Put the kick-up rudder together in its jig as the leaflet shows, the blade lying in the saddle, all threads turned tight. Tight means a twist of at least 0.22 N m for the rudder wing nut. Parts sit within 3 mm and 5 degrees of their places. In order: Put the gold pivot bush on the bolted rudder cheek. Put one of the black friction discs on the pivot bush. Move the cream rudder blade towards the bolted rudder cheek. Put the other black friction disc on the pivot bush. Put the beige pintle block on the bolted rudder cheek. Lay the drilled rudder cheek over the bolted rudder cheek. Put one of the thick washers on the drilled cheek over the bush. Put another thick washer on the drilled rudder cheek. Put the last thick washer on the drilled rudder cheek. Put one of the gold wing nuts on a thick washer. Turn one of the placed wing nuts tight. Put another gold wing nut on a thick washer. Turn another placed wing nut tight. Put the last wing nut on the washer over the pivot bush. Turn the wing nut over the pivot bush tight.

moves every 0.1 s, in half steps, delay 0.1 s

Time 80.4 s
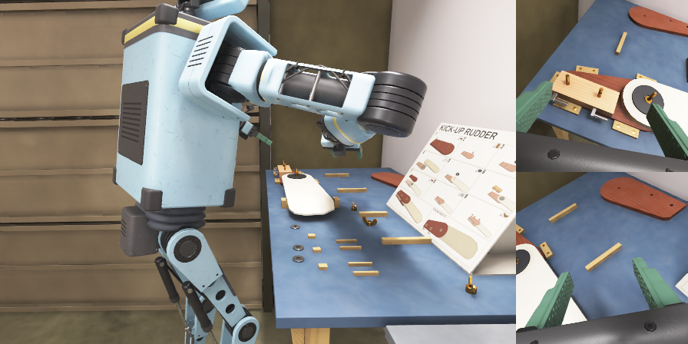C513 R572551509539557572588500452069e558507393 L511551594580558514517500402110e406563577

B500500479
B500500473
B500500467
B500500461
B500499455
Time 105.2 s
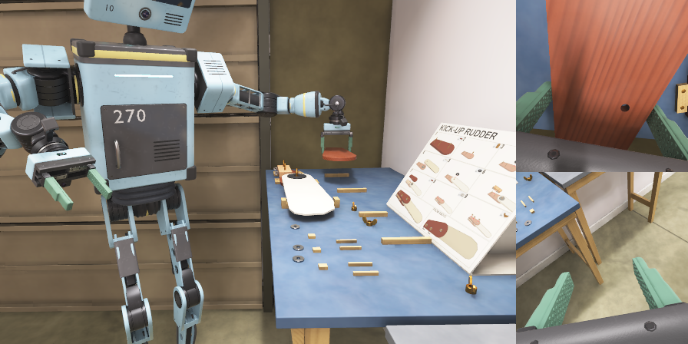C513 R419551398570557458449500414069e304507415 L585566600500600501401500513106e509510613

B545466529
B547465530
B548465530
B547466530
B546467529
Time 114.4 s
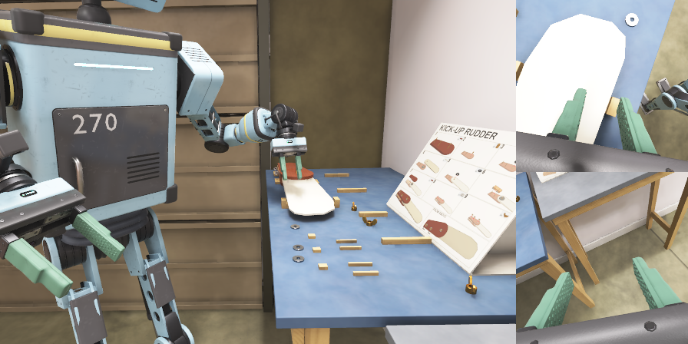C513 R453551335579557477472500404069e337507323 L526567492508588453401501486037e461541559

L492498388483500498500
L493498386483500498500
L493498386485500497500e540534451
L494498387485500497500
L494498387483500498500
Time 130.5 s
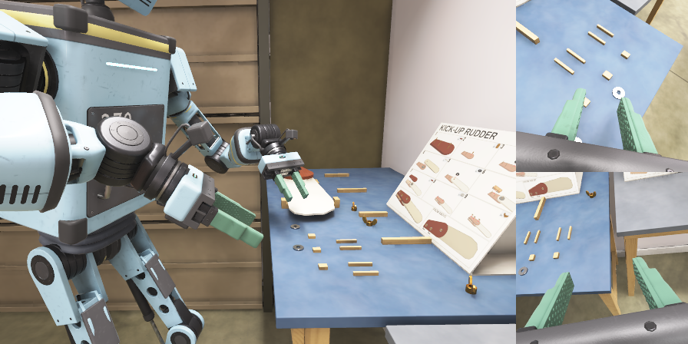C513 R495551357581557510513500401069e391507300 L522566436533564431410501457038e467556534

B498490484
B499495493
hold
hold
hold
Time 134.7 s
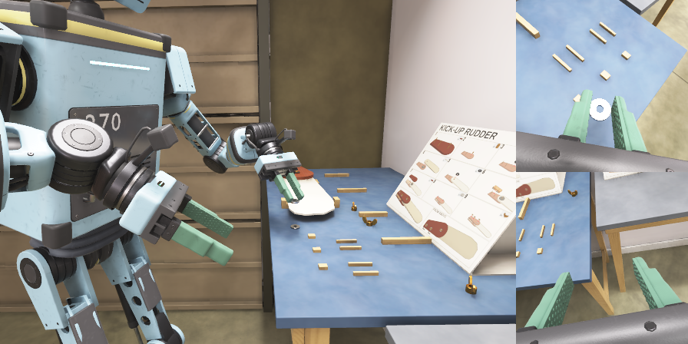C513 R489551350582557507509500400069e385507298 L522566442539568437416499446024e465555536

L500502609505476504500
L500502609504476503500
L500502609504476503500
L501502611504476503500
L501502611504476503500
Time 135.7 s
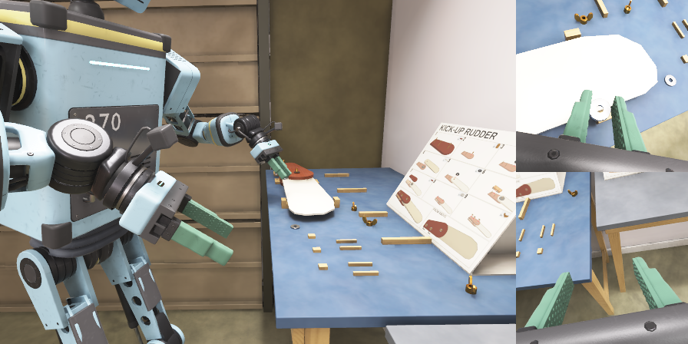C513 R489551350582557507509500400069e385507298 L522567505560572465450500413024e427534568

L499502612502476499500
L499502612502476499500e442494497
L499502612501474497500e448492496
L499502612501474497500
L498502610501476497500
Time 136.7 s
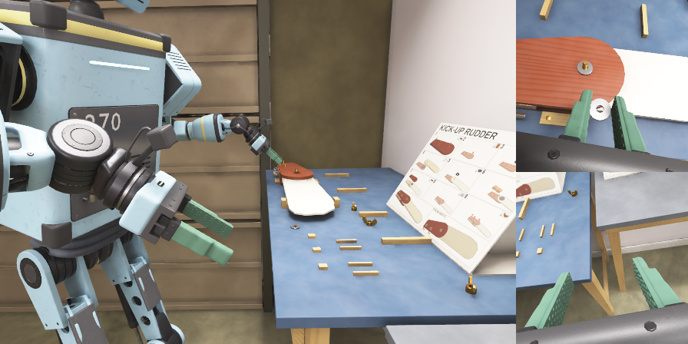C513 R489551350582557507509500400069e385507298 L522567564572569496493502400024e405533566

L498500610499476494500
L497500599499478494500
L496498586499482494500
L498498563500486496500
L500498538501492497500
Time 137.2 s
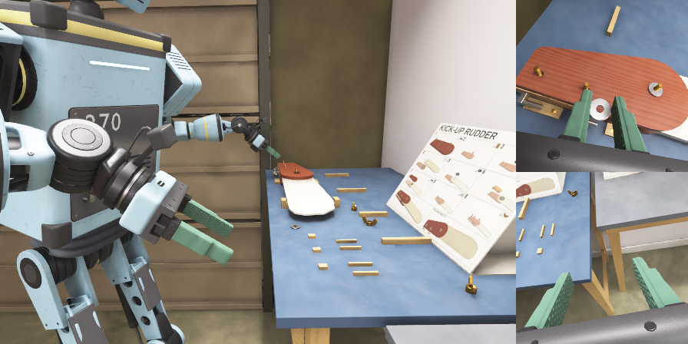C513 R489551350582557507509500400069e385507298 L521566591575565509512500401024e405533566

L500500516
L500500504500498500500
hold
hold
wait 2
L524510503
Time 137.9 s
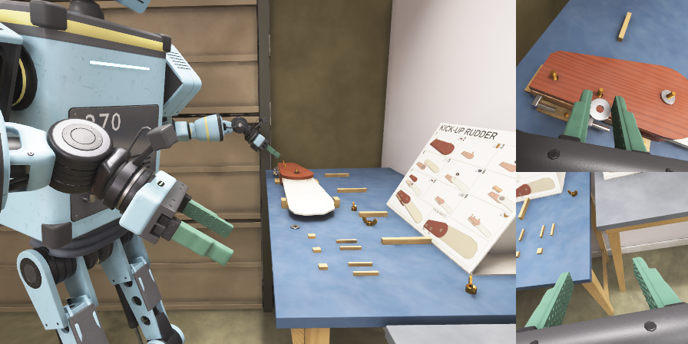C513 R489551350582557507509500400069e385507298 L521566594576564512515500401024e406533566

L546520505
L547524507
L532526505
L515518503
hold
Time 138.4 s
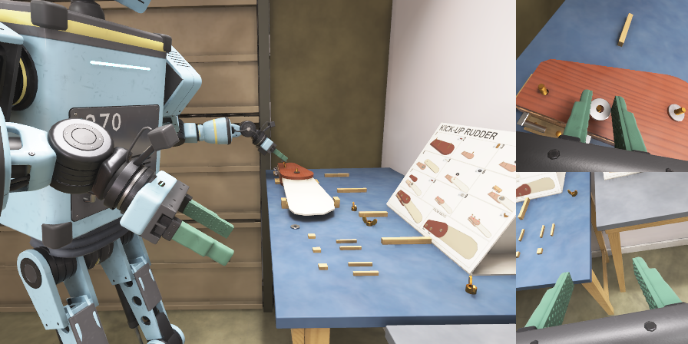C513 R489551350582557507509500400069e385507298 L530571595575565511515500401024e414534567

hold
hold
hold
hold
L502502499
hold
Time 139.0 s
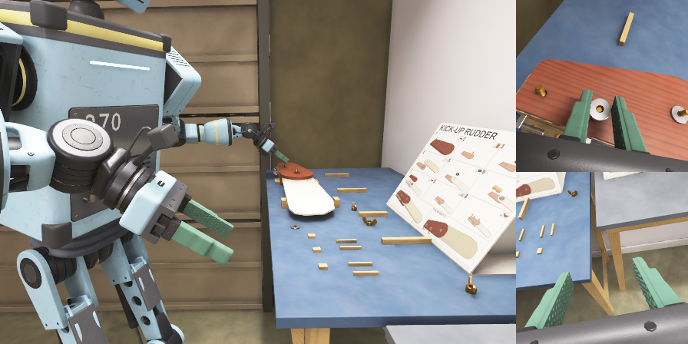C513 R489551350582557507509500400069e385507298 L530572596576564512515500401024e415535567

L503504501
L503508501
L502510499
L502510499
L502508499
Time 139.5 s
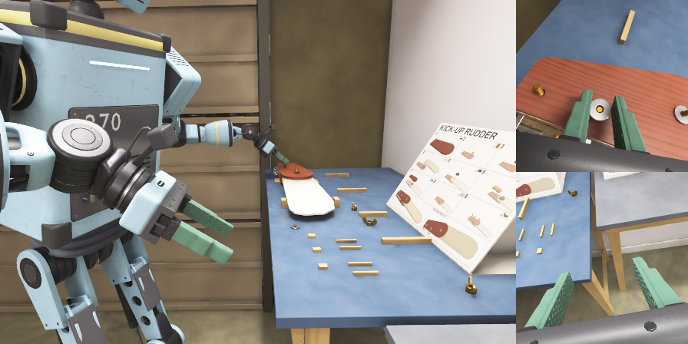C513 R489551350582557507509500400069e385507298 L531574595576565512515500401024e416535567

hold
hold
hold
L500508500
L502516499
L502516499
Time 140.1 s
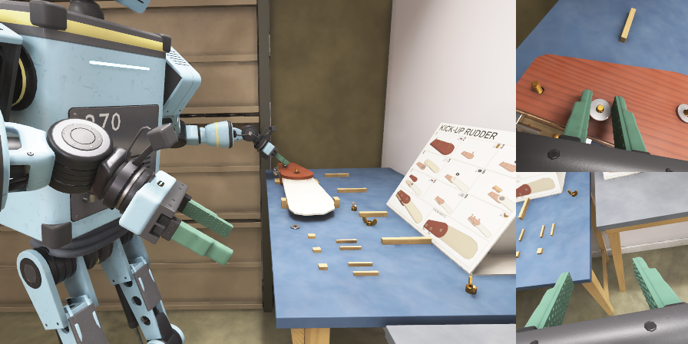C513 R489551350582557507509500400069e385507298 L531576595576564512515500401024e416536567

L502512499
hold
hold
hold
L500506500498500501511
hold
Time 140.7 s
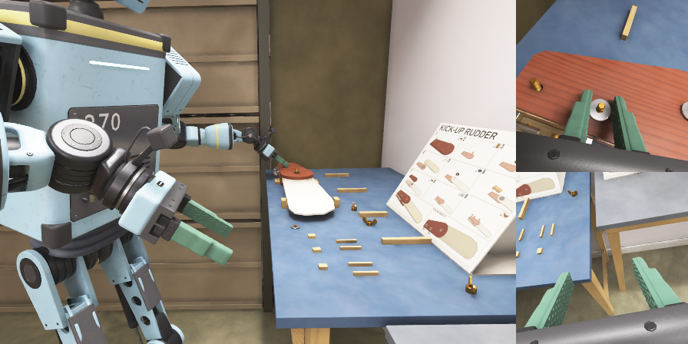C513 R489551350582557507509500400069e385507298 L531577595576564512515501401024e416537566

hold
L500504500500500500500
hold
hold
R515514524499488503467 L498468501
R528528548498474505500 L497436495
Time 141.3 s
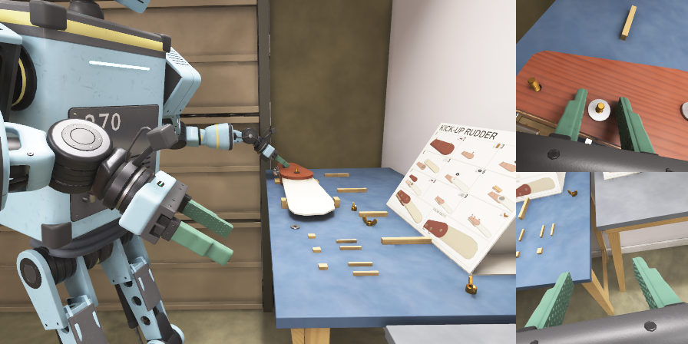C513 R489551351581558508510500400069e385507298 L531577595576564512515500401035e416537566

R537536560498466508500 L501434463498508501500e490474515
R539540563498464508500 L500454429499514503500
R538540566498464505500e569504515 L499472405499518503500
R537536564498464505500 L498484392499520503500
R532532555500468504500 L498490387501522502500
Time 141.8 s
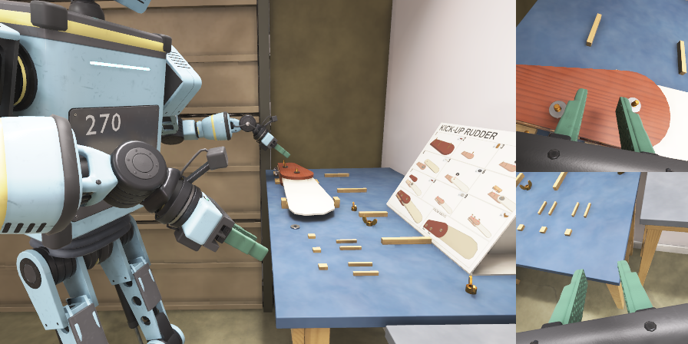C513 R499562368571563532541499409036e401511301 L531564579576565503504500400035e413532568

R525526546501476502500 L499492389500522500500
R513514525500486500500 L499490389498522501500
L498488387498522501500e513500502
L496490388500522500500e516496505
L496490388500522500500
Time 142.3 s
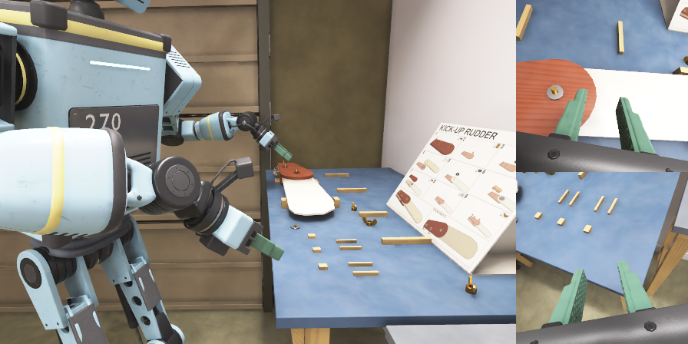C513 R504566376564564542555500416036e412510304 L530561548574566488484500401035e414534568

L498490387498522501500
L498490387497522499500
L498490387499522498500
L496488388499522498500e549502503
L497488390498522496500e556498502
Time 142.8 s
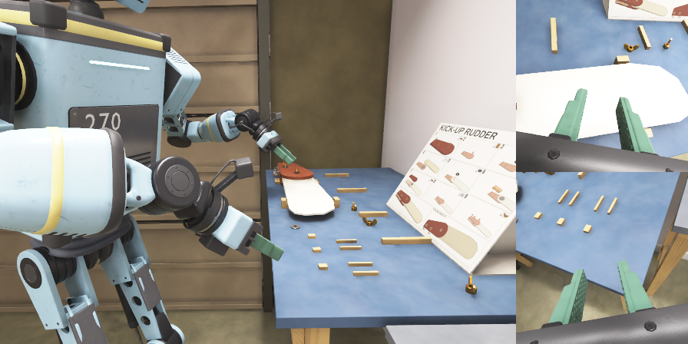C513 R504566376564564542555500416036e412510304 L529558513570565471462499407035e425535568

L497490390496522497500
L498486387496520497500
L498490387498520496500
L496488388498522496500
L496488388498522496500
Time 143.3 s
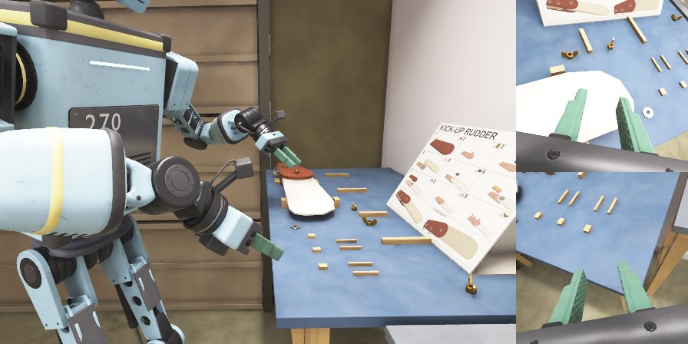C513 R504566376564564542555500416036e412510304 L528555486565563458446499416035e440537565

L496488388497522495500
L497488390497522495500
L497488397497520495500
L497490406495518496500
L496494429496512497500
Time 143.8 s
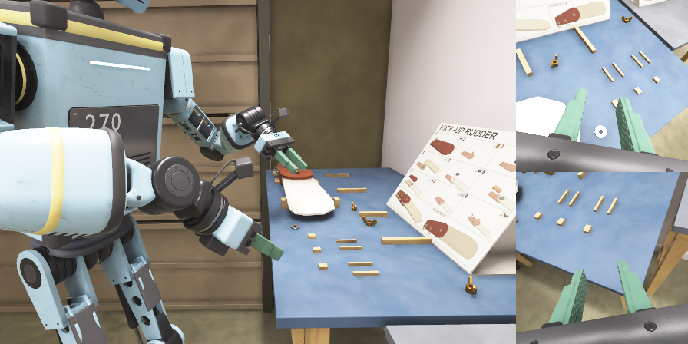C513 R504566376564564542555500416036e412510304 L527552456559559444431500428035e459546551

L498494458499508498500
L498498480
hold
hold
L500500500
B500501501
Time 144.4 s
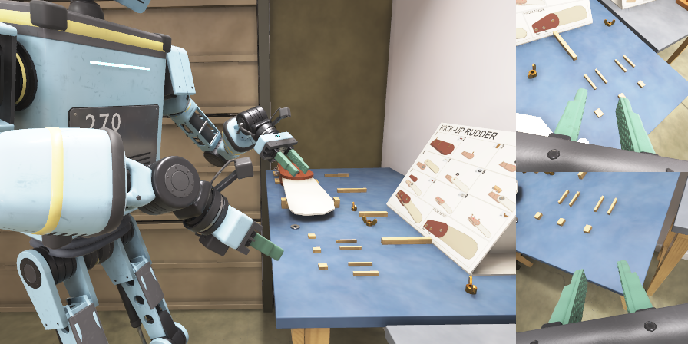C513 R504566376564564542555500416036e412510304 L527551448556558441427500431035e464550543

B499504506
R501500502 B498510514
B497516524
B495523533
B494528540
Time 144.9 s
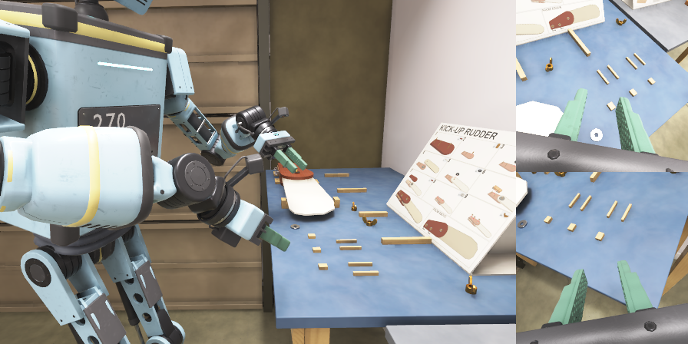C513 R508566386562564546559500419036e418510309 L527551459559558444431500427035e460550549

B493531546
B492532549
B492532549
B493531547
B493529543
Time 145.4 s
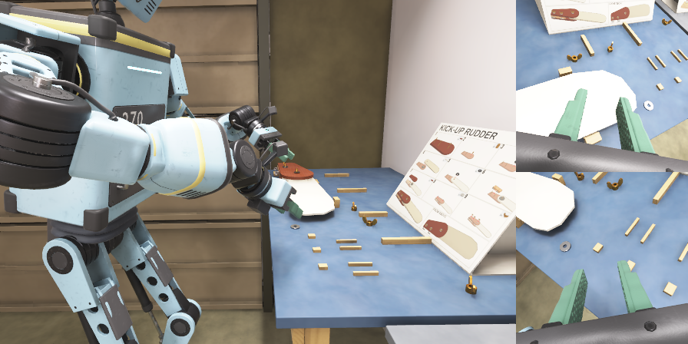C513 R518566428552564557574500433036e447510336 L522551504569558456447500415035e438550580

B494525537
B496520530
B497514521
B498507510
hold
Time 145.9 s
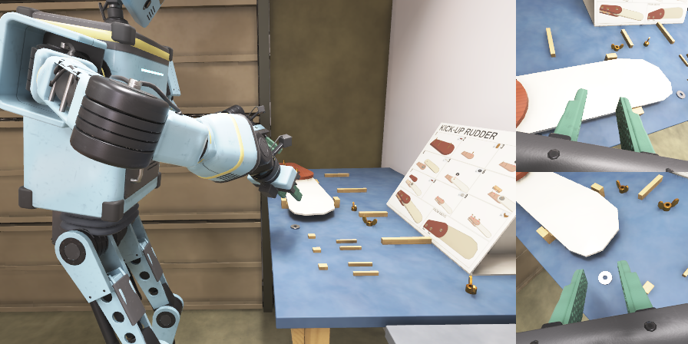C513 R520566450546564562580500440036e458510350 L516551525573557463455500411035e425550592

hold
hold
hold
hold
hold
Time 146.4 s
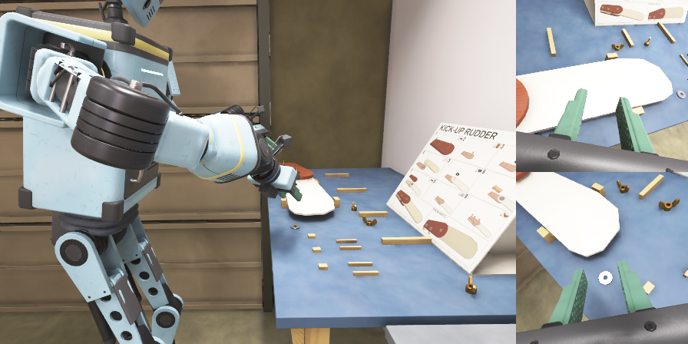C513 R520566449546564562580500440036e458510350 L516551525573558464455500411035e425550592

hold
R507528512
R515554528
R518570533
R518570529
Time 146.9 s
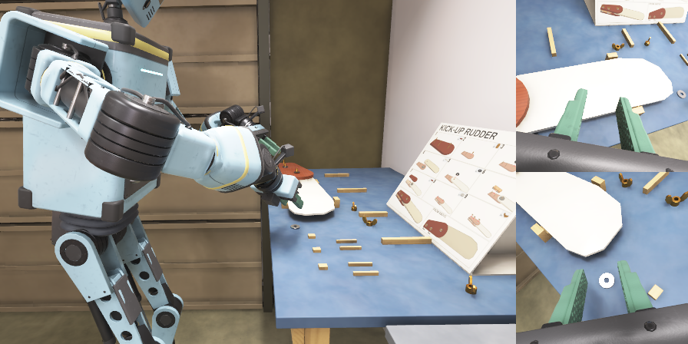C513 R522574453546564562580500440036e460514354 L516551525573558464455500411035e425550593

R510562518e512534530
R504548507e505522518
R501534502e499518510
R499524498498500501500e497514506
R500512500e497506504
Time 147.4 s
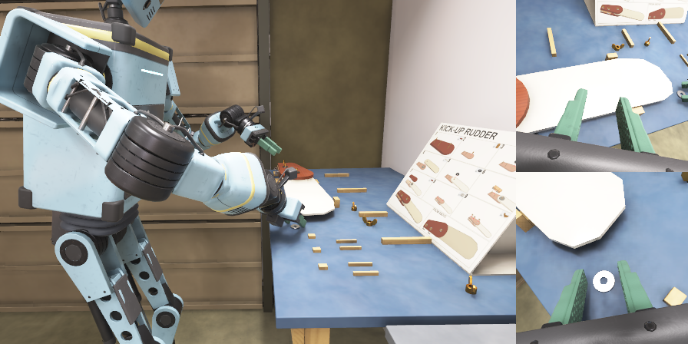C513 R524588457546564562580500440036e462523361 L516551525573558464455500411035e425550593

Re500502500
hold
hold
R501502502
R502502504500500500463
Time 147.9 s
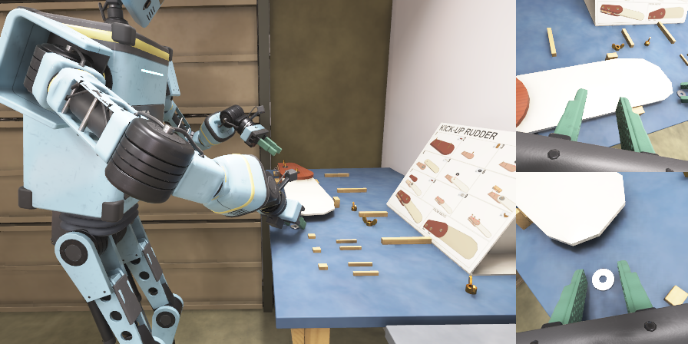C513 R524589457546564562580500440036e462524361 L516551525573558464455500411035e425550593

hold
hold
hold
hold
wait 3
R500470500
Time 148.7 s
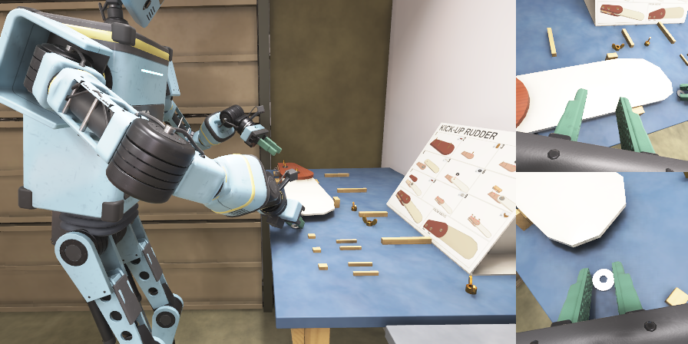C513 R524589457546564562580500441024e462524361 L516551525573558464455500411035e425550593

R501438502
R507412505e511450487
R515408508500502500500e517446493
R538426516500514500500e525468514
R562458526499524503500
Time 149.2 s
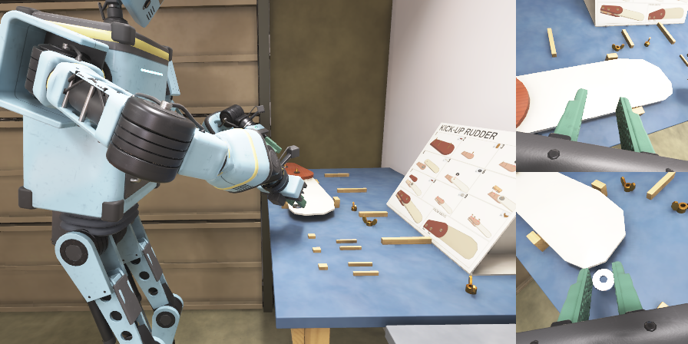C513 R527570458547564560579500439024e466514360 L516551525573557464455500411035e425550593

R584480534498532501500
R595492537500534500500
R595502537500534500500
R589504534501534497500e533516587
R572504527501528497500e527510574
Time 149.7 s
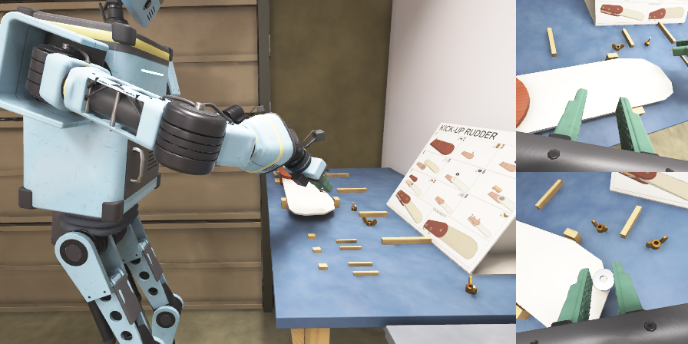C513 R548566467560565546560501420024e475518376 L516551525573558464455500411035e425550593

R552502520501520497500
R527504508
hold
hold
hold
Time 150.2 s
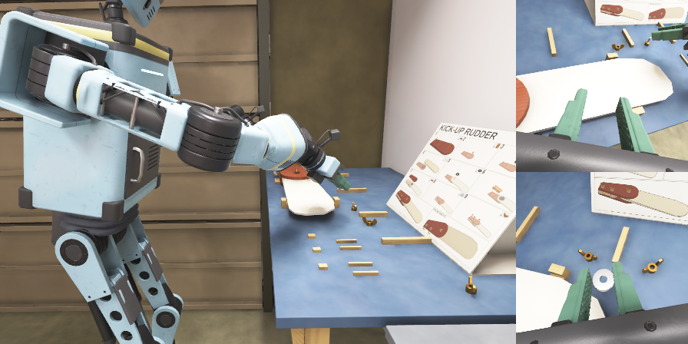C513 R560566471568564537547500412024e479520388 L516551525573558464455500411035e425550593

hold
hold
B500501503
B501503511
B503507523
B504511535
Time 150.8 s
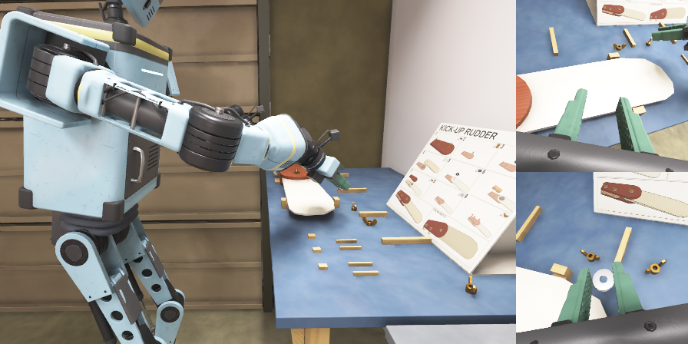C513 R560566474567564538549500413024e480520390 L516551527574558465457500410035e423550593

B505515546
B505517556
B506520563
B506522569
B507523574
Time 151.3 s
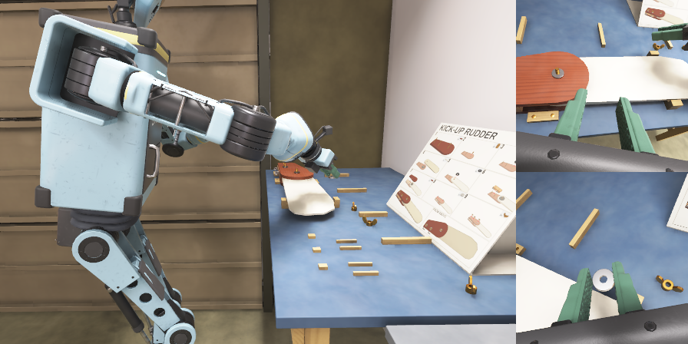C513 R560566511559564549564500423024e497520414 L507551555579558479474500403035e403550604

B507523576
B507523575
B506523573
B506522570
B506520564
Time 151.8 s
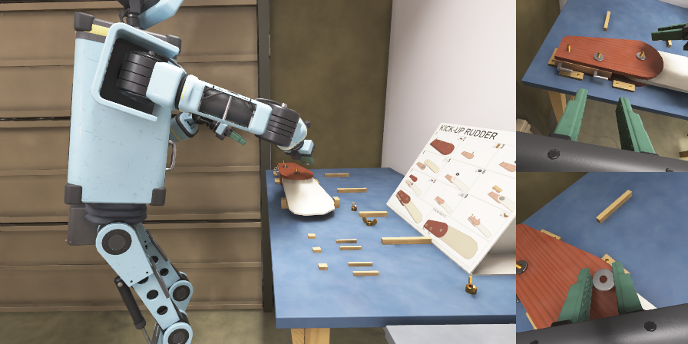C513 R546567568543564564583500444024e513520457 L482551595582558502502500400035e370550612

B505517556
B505514546
B504511536
B502508524
B501504512
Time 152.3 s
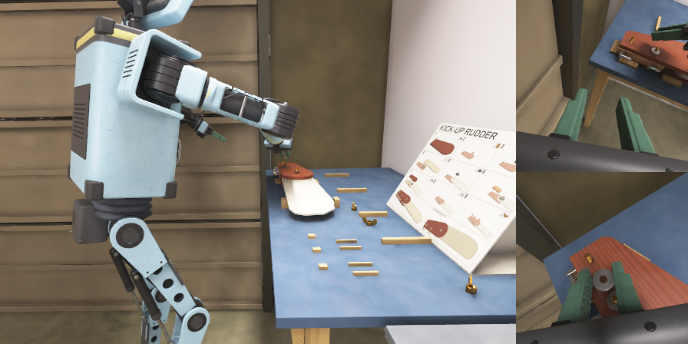C513 R527566604529564571593500462024e517520488 L459551618580558518522500402035e345550612

hold
hold
hold
hold
hold
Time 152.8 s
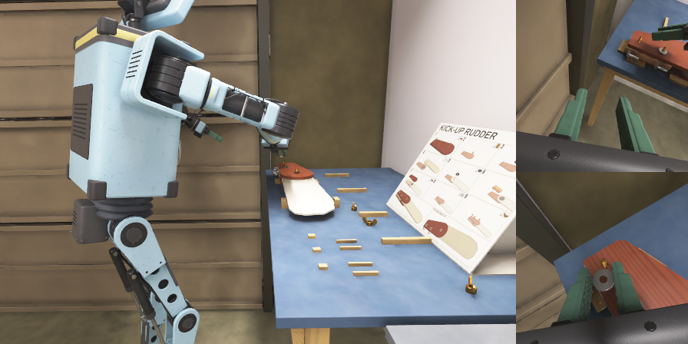C513 R524566607528564572593500464024e517520491 L457551620579558520524500403035e343550612

hold
R500500500
hold
hold
R509506520
R517512541
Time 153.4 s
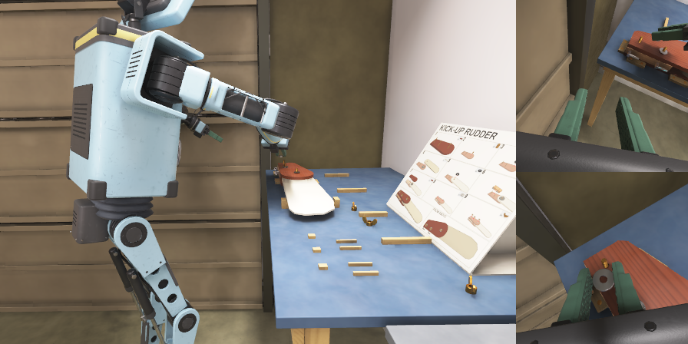C513 R524567608528564572593500464024e517520492 L456551620579558520524500403035e343550612

R517518541
R513522529
R505516513
hold
hold
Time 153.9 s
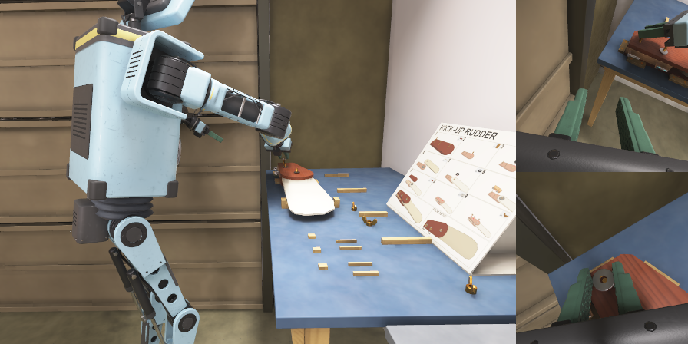C513 R528571616527564572593500464024e512521500 L456551620579558520524500403035e343550612

R502500499
hold
R501502502
R501504502
R501508502
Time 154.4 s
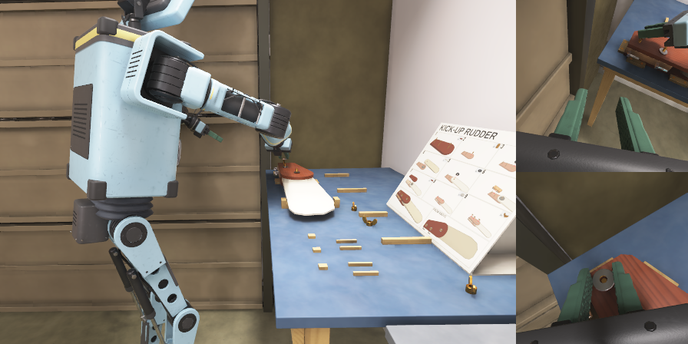C513 R528571616527564572593500464024e512521500 L456551620579558520524500403035e343550612

R501510502
R501510502
R500510500
hold
hold
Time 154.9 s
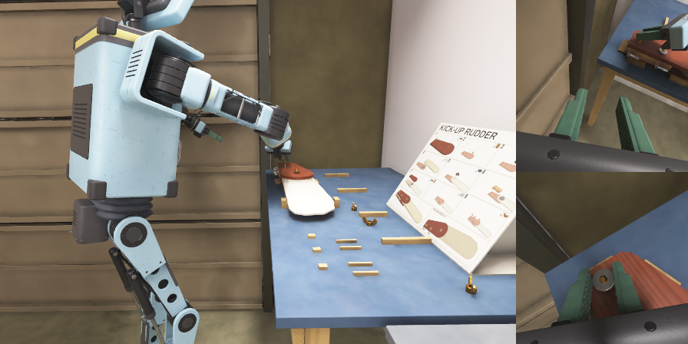C513 R528574616528564572593500464024e511522501 L456551620579558520524500403035e343550612

hold
R500510500
R500518500
R500518500
R500510500
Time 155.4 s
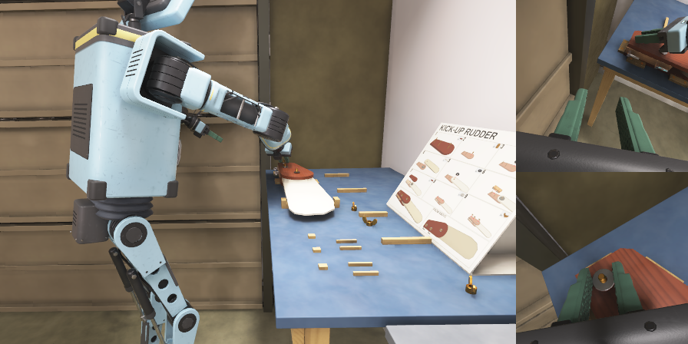C513 R528576616527564572593500464024e510523501 L456551620579558520524500403035e343550612

R500504500
hold
hold
R500504500500500500510
hold
hold
